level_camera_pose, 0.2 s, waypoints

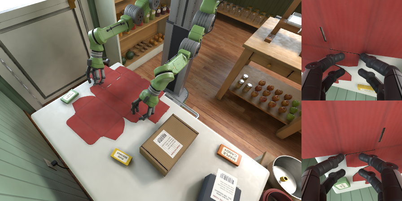R -295 705 634, -16 87 -48, 78 -19 -60, 28, tips 18 -22 147, 18 22 147, -18 22 147, -18 -22 147. L -24 704 424, -42 86 -27, 78 19 -60, 29, tips 19 23 147, 18 -22 147, -18 -22 147, -18 22 147. Base. Camera 1623, 4 81 59, 100 -5 0
R426676409484587452578481440028t500500500i500500500m500500500r500500500 L494676356458586473578519440029t500500500i500500500m500500500r500500500 B500500500

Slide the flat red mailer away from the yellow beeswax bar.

R428677414486587453579481442031t501497501 L497677363459587473579519442030t500500501
